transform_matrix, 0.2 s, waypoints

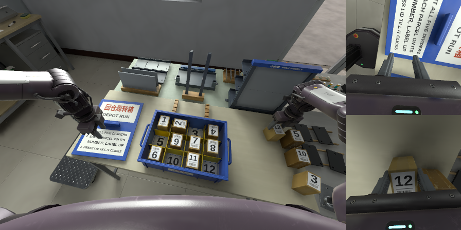R 519 -569 854, 0 0 -100, 0 -100 0, 55. L 433 323 963, 0 0 -100, 100 0 0, 40. Base. Head 0 54. Camera 130 -1 1513, 58 0 -81, 0 -100 0
right matrix: 1.000 -0.003 -0.003 0.519 -0.003 -1.000 -0.001 -0.569 -0.003 0.001 -1.000 0.854; gripper: 0.055
left matrix: 0.003 1.000 -0.002 0.433 1.000 -0.003 0.000 0.323 0.000 -0.002 -1.000 0.963; gripper: 0.040
base: 0.000 0.000 0.000
head: -0.001 0.943

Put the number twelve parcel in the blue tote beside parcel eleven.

right matrix: 1.000 -0.003 -0.004 0.516 -0.003 -1.000 -0.001 -0.564 -0.004 0.001 -1.000 0.878; gripper: 0.051
left matrix: 0.003 1.000 -0.001 0.433 1.000 -0.003 0.000 0.323 0.000 -0.001 -1.000 0.963
